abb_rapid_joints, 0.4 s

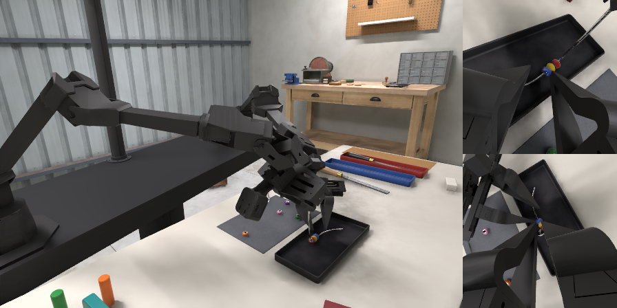R joints 29 48 52 24 54 134, 594 -93 97, 23 51 -83, 91 -42 0, 7. L joints 40 66 39 27 29 146, 597 -41 27, 43 -64 -63, -83 -56 1, 26. Camera 777 -601 389, -56 77 -31, 81 58 -4
T_ROB_R: MoveAbsJ [29.3,47.9,51.9,24.4,54.1,133.9], vmax, fine, tool0;
T_ROB_R: g_MoveTo 6.5;
T_ROB_L: MoveAbsJ [40.2,65.6,38.8,26.6,28.5,146.5], vmax, fine, tool0;
T_ROB_L: g_MoveTo 25.7;

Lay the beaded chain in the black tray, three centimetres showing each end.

T_ROB_R: MoveAbsJ [28.5,47.1,57.2,24.3,50.7,132.7], vmax, fine, tool0;
T_ROB_R: g_MoveTo 0.0;
T_ROB_L: MoveAbsJ [39.8,57.6,47.3,28.1,30.4,142.2], vmax, fine, tool0;
